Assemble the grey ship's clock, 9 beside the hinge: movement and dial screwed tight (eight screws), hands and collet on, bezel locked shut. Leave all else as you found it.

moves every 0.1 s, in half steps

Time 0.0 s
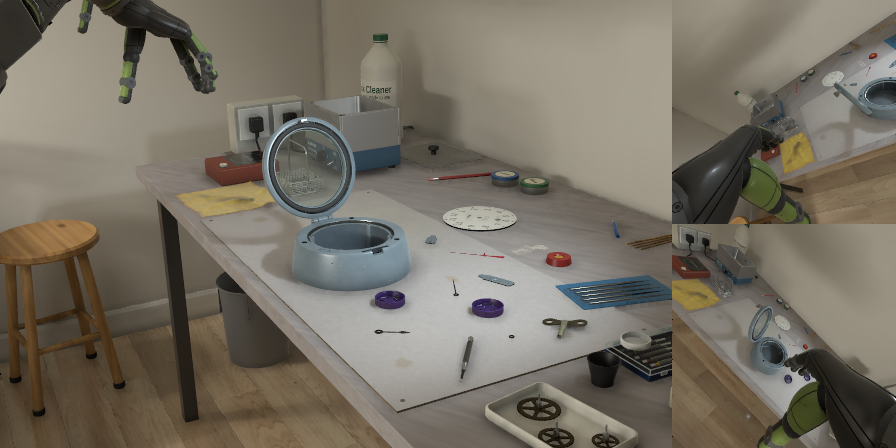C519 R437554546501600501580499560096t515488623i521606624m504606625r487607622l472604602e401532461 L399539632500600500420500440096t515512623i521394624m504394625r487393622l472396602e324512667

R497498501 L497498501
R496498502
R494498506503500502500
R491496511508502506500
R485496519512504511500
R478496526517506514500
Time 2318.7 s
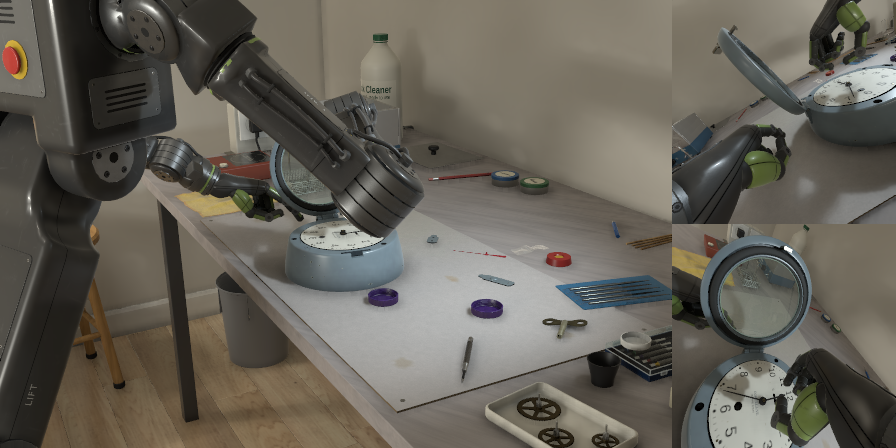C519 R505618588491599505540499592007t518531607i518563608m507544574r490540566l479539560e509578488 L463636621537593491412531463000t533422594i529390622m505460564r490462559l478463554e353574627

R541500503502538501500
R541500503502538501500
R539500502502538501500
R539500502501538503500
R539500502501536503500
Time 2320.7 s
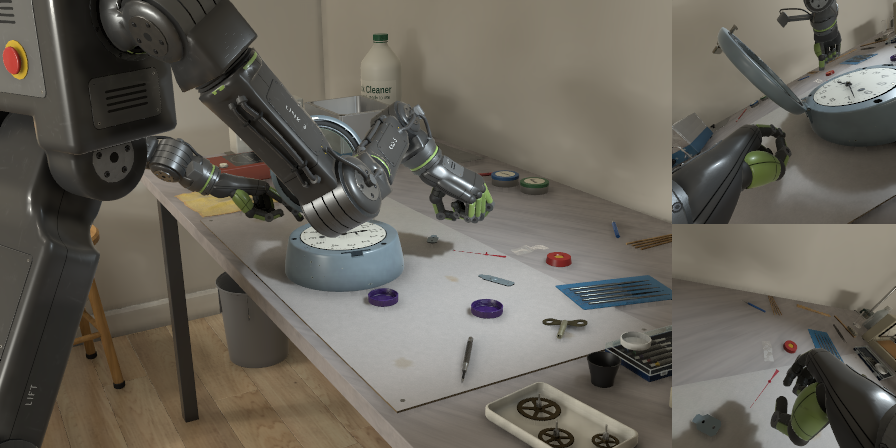C519 R553627594507596526597499474007t518531607i518563608m507544574r490540566l479539560e498587515 L463636621537593491412531463000t533422594i529390622m505460564r490462559l478463554e352574627

R550558504515530496500
R529552503509520497500
R510538499e498498513
R499520497e502498501
R499504497501500498500
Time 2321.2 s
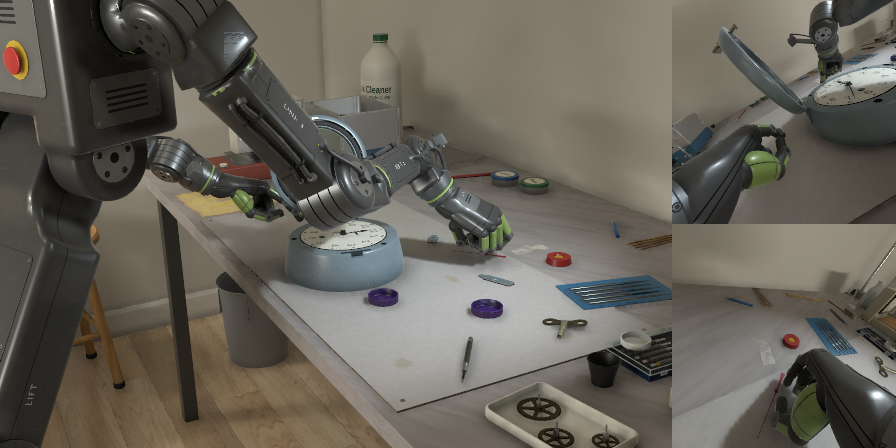C519 R560639595514594531592500460007t518531607i518563608m507544574r490540566l479539560e496587520 L463636621537593491412531463000t533422594i529390622m505460564r490462559l478463554e352574627

hold
hold
Rt500502500i500499500
Rt500505498i501495498m500500499r500500499l500500499
Rt499502500i500497500m499500501r499500500l500499500
Rt500506497i501494497m500500499r500500499l500500499
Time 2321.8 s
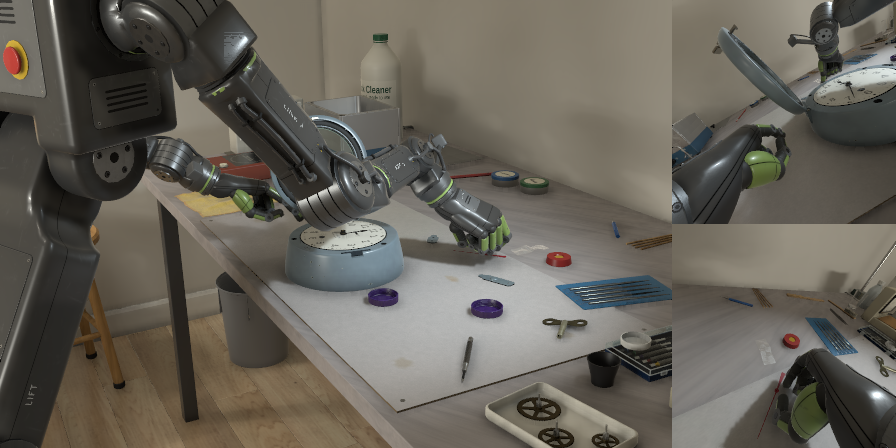C519 R560639595514594531592499460002t517535606i518559607m506543574r490540566l479539559e496587520 L463636621537593491412531463000t533422594i529390622m505460564r490462559l478463554e352574627

Rt500500501i500500501m500500501r500500501l500500501
Rt501503498i501496498m500500499r500500499l500501499
Rt500497502i499502502m500500501r500500501l500500501
hold
Rt499497501
hold
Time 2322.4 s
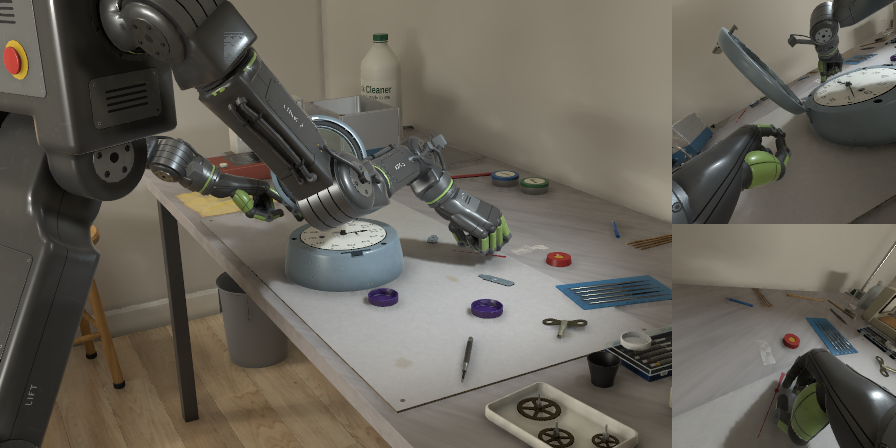C519 R560639595514594531592499460003t517534606i518559608m507543574r490540567l478539560e496587520 L463636621537593491412531463000t533422594i529390622m505460564r490462559l478463554e352574627

Ri500501500
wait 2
R505500503500502500500
R510502507500504500500
R510504507500504500500
R508504506500504500500
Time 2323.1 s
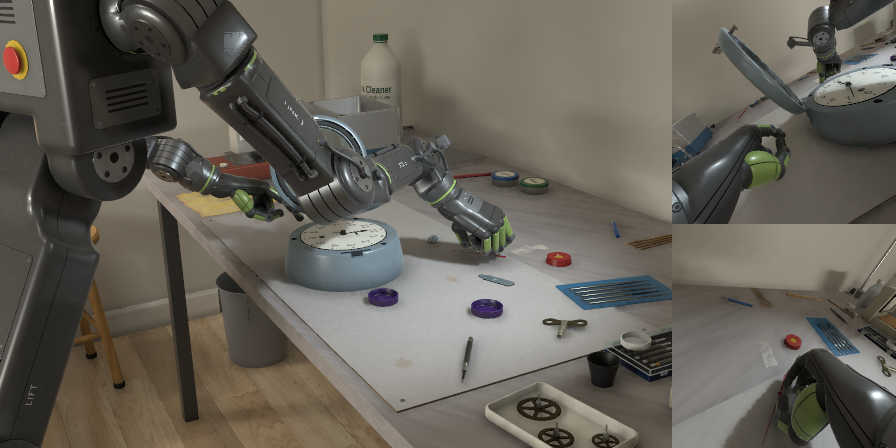C519 R562640596515594531591500458003t517534606i518560608m507544574r490540567l478539560e496586523 L463636621537593491412531463000t533422594i529390622m505460564r490462559l478463554e352574627

R503506502
R500506500
hold
R498500499
hold
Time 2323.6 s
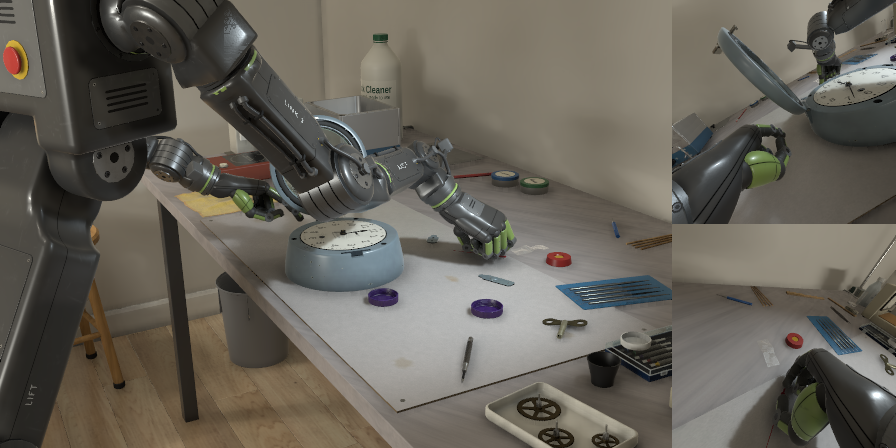C519 R563642596515594531590500457003t517534606i518560608m507543574r490540567l478539560e496586525 L463636621537593491412531463000t533422594i529390622m505460564r490462559l478463554e352574627

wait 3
R499498497
R499500497
R499502497
hold
R498500499
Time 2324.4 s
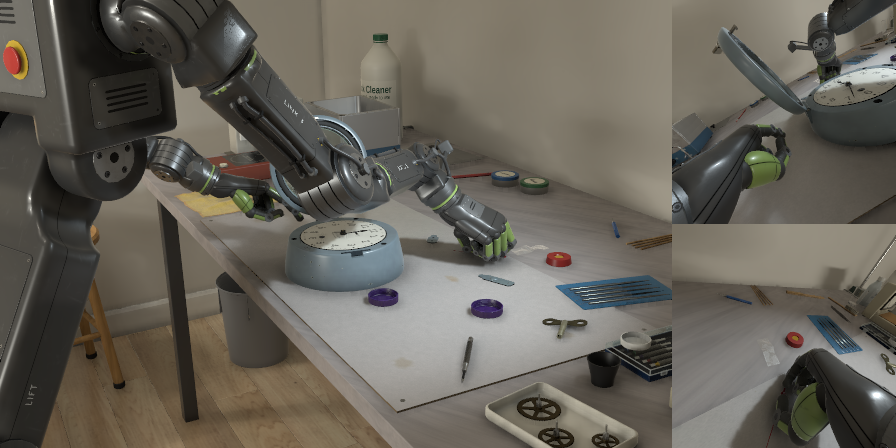C519 R563643596515594531590500457003t517534606i518560608m507544574r490540567l478539560e496586525 L463636621537593491412531463000t533422594i529390622m505460564r490462559l478463554e352574627

hold
R498500499
R498498499
hold
hold
hold
hold
hold
R498496499
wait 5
Rt500505500i500495500
hold
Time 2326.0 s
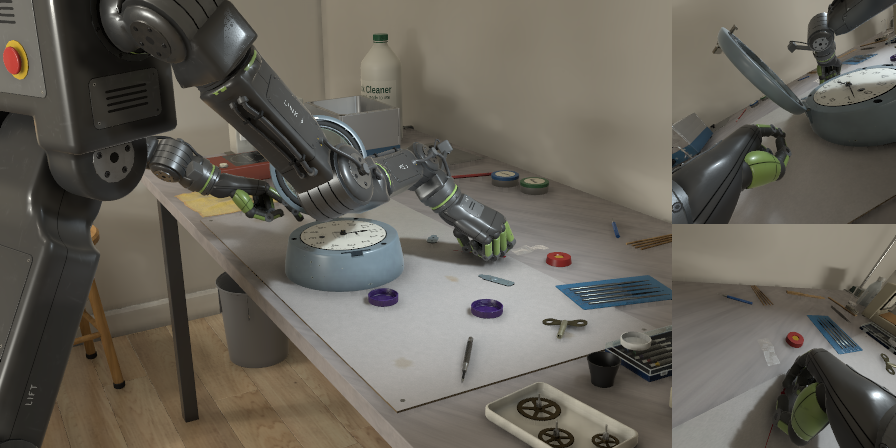C519 R563643596515594531590500457002t517535606i518559608m507543574r490540567l478539560e496586525 L463636621537593491412531463000t533422594i529390622m505460564r490462559l478463554e352574627

Ri501495500
Ri501495499
hold
Rt500497500i500499500
Rt500500499i500498499m500500498r500500498l501500498
Rm500500497r500500497l501500497
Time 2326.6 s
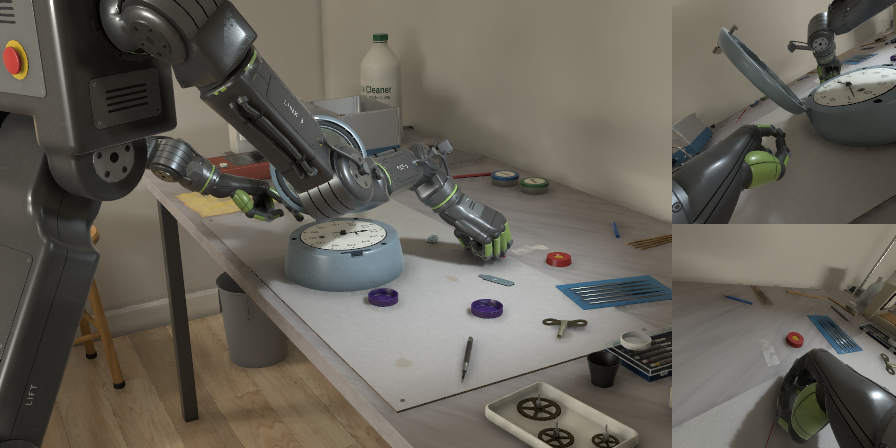C519 R563643596515594531590500457000t517537606i519552608m507543574r490540566l479539560e496586525 L463636621537593491412531463000t533422594i529390622m505460564r490462559l478463554e352574627

Ri500498499m500500497r500500497
Rm500500497r500500497l500500498
Rm500500497l500501498
Rr500501498
hold
hold
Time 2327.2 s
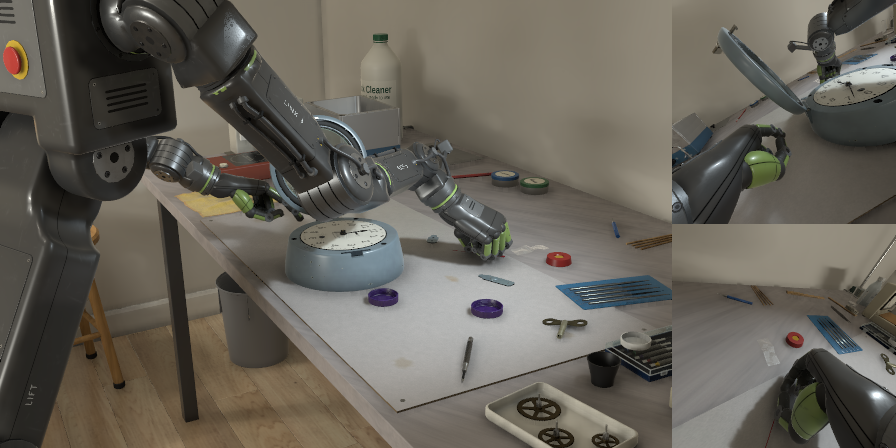C519 R563643596515594531590500457000t517538605i519551607m507544569r490541561l479540555e496586525 L463636621537593491412531463000t533422594i529390622m505460564r490462559l478463554e352574627

R498492499
R498488499
R499486497
R499486497
R498486499
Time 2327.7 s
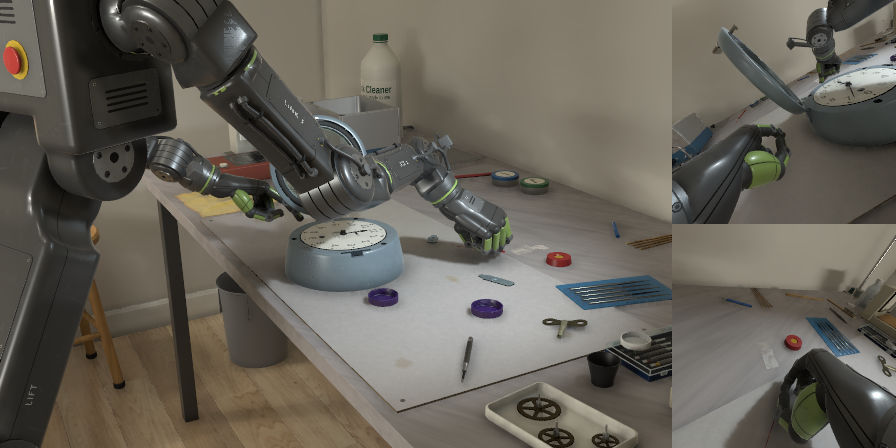C519 R563640596515594531590500457000t517538605i519551607m507544569r490541561l479540555e496586524 L463636621537593491412531463000t533422594i529390622m505460564r490462559l478463554e352574627

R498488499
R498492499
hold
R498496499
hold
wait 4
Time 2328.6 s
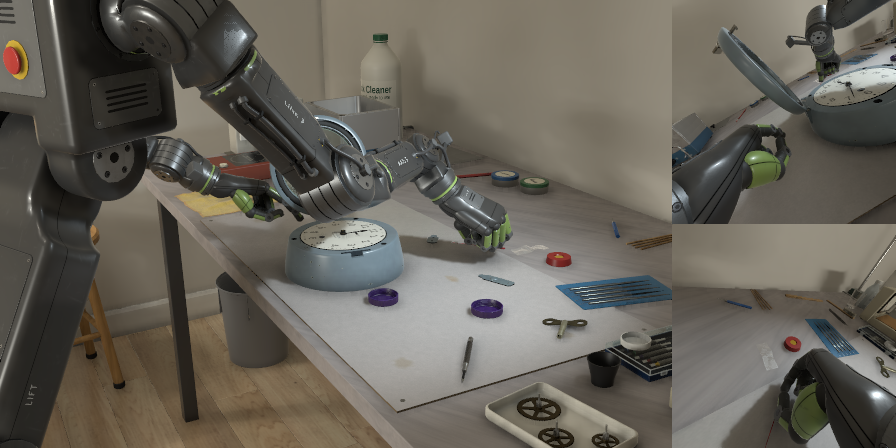C519 R563639596515594531590500457000t517538605i519551607m507544569r490541561l479540555e497586524 L463636621537593491412531463000t533422594i529390622m505460564r490462559l478463554e352574627

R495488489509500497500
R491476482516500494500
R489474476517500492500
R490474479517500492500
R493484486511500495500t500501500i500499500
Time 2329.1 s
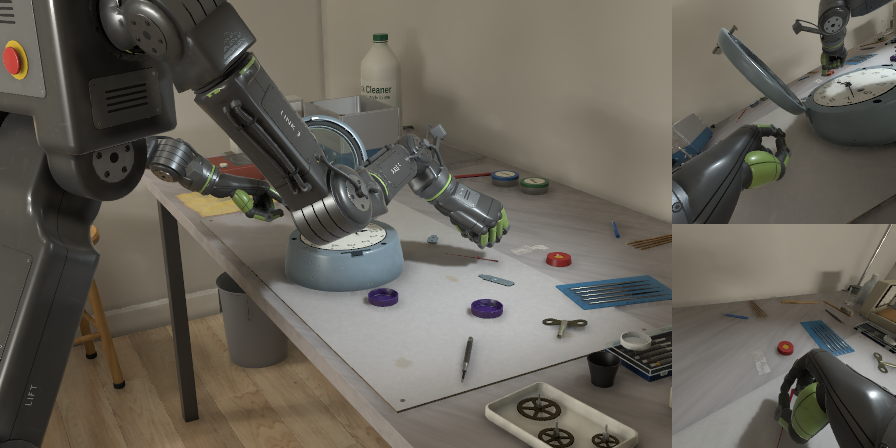C519 R561633592520588543590500457000t517538605i519551607m507544569r490541561l479540555e495590513 L463636621537593491412531463000t533422594i529390622m505460564r490462559l478463554e352574627

hold
hold
Rt500502499i500498499
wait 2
Rt501501501i500500502
Rt501493509i497511512
